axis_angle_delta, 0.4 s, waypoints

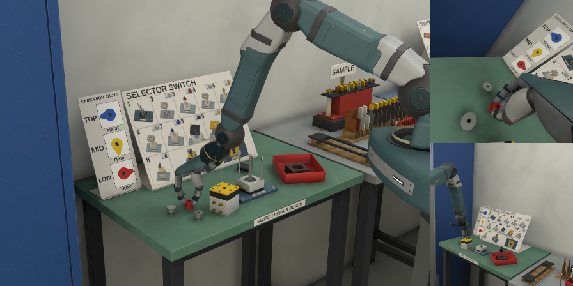R 516 -349 29, 0 0 -100, 78 -63 0, 11, tips 15 33 124, 24 58 126, 7 59 125. Base. Camera 698 1120 757, -16 -92 -36, -99 17 0

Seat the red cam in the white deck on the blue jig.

position: -0.3 -0.1 2.4; rotation: -0.58 0.56 -0.59 0.1; gripper: 0.0; thumb: 0.1 0.6 -0.1; index: -0.1 -0.4 -0.1; middle: 0.0 -0.3 -0.1
base: 0.0 0.0 0.0
